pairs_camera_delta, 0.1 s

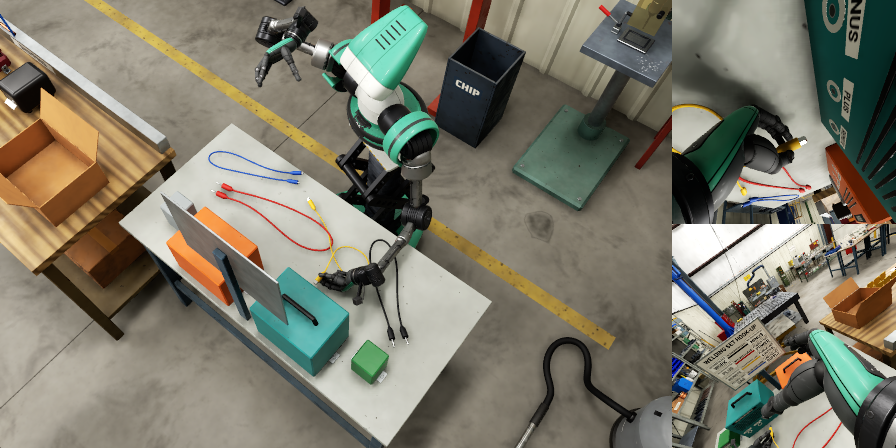R -175 -444 1763, 12 98 -14, -99 11 -9, 96, tips 15 -12 123, 21 106 124, 4 106 125, -13 107 122, -28 104 102. L -48 191 2043, -93 -25 27, -9 -55 -83, 12, tips 14 -34 124, 23 -60 125, 6 -61 125, -10 -43 56, -22 -42 51. Base. Camera 1936, -1 -49 -87

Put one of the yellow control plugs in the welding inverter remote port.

R: position x=+0 y=+0 z=+0 | L: position x=-4 y=-1 z=+2 rotation rx=+1.1 ry=+0.2 rz=+0.5 grip=-12 thumb thumb_x=+2 thumb_y=-18 thumb_z=-6 index index_x=-1 index_y=+9 index_z=-3 middle middle_x=-1 middle_y=+10 middle_z=-4 ring ring_x=+0 ring_y=+0 ring_z=+0 little little_x=+0 little_y=+0 little_z=+0 | base forward=+0 left=+0 turn_left=+0.0
